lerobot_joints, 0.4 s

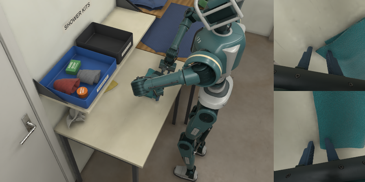R joints 62 35 -112 108 -136 62 -10, 343 -121 802, 14 4 -99, 97 18 15, 28. L joints 70 26 -122 106 -126 56 -39, 323 85 799, 5 -6 -100, 71 -70 8, 36. Torso joints 504. Base. Camera -87 1227 2255, 28 -59 -76, -91 -42 -1
{"right_j1.pos": 62.2, "right_j2.pos": 35.2, "right_j3.pos": -112.1, "right_j4.pos": 108.1, "right_j5.pos": -136.3, "right_j6.pos": 61.9, "right_j7.pos": -10.3, "right_grip.pos": 25, "left_j1.pos": 69.8, "left_j2.pos": 26.2, "left_j3.pos": -121.6, "left_j4.pos": 105.6, "left_j5.pos": -126.5, "left_j6.pos": 55.6, "left_j7.pos": -38.8, "left_grip.pos": 33, "t1.pos": 503.8, "forward.pos": 0.0, "left.pos": 0.0, "turn_left.pos": 0.0}

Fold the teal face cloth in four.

{"right_j1.pos": 61.9, "right_j2.pos": 35.0, "right_j3.pos": -112.2, "right_j4.pos": 107.4, "right_j5.pos": -136.4, "right_j6.pos": 61.4, "right_j7.pos": -10.4, "right_grip.pos": 25, "left_j1.pos": 69.5, "left_j2.pos": 26.1, "left_j3.pos": -121.7, "left_j4.pos": 105.1, "left_j5.pos": -126.7, "left_j6.pos": 55.4, "left_j7.pos": -38.9, "left_grip.pos": 33, "t1.pos": 503.8, "forward.pos": 0.0, "left.pos": 0.0, "turn_left.pos": 0.0}
